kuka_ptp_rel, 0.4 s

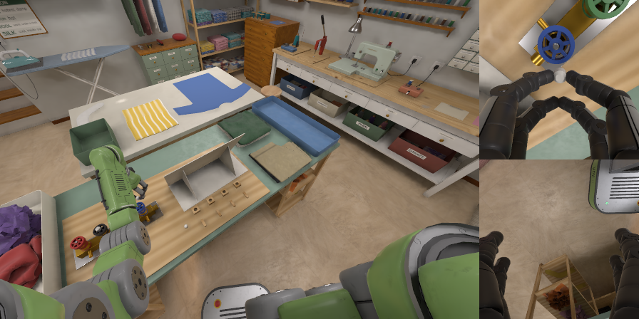R joints 85 -50 86 73 126 141 -50, 105 -496 186, 0 0 -100, 0 100 0, 126, tips 18 -74 147, 18 74 147, -18 74 147, -18 -74 147. L joints 24 25 17 66 129 136 4, 551 406 144, 1 0 -100, 20 98 0, 11, tips 18 14 146, 18 -13 147, -18 -6 146, -18 6 146. Torso joints 827. Base. Camera 110 -8 850, 64 -7 -76, -10 -99 0

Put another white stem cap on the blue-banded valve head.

R: PTP_REL {A1 -0.16, A2 0.01, A3 -0.03, A4 0.02, A5 -0.05, A6 0.01, A7 0.14}
L: PTP_REL {A1 0.62, A2 -4.61, A3 3.40, A4 3.45, A5 -3.28, A6 4.44, A7 -3.89}
L: GRIP(0.0)
